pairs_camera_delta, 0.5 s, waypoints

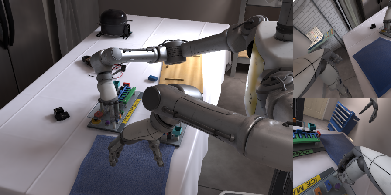R -135 76 1362, 3 86 52, 23 50 -84, 16, tips 16 34 134, 26 64 135, 7 67 135, -11 46 60. L -22 163 889, 1 84 54, 99 8 -13, 104, tips 9 10 133, 25 -112 135, 6 -113 135, -11 -113 131. Base. Camera 875, -1 -84 -54

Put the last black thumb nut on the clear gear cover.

R: position x=+0 y=+1 z=+1 rotation rx=+0.1 ry=+0.0 rz=+0.0 grip=+17 thumb thumb_x=-1 thumb_y=-7 thumb_z=+0 index index_x=-1 index_y=+12 index_z=+0 middle middle_x=+0 middle_y=+8 middle_z=+0 ring ring_x=+0 ring_y=-2 ring_z=+7 | L: position x=+0 y=+0 z=+0 | base forward=+0 left=+0 turn_left=+0.0
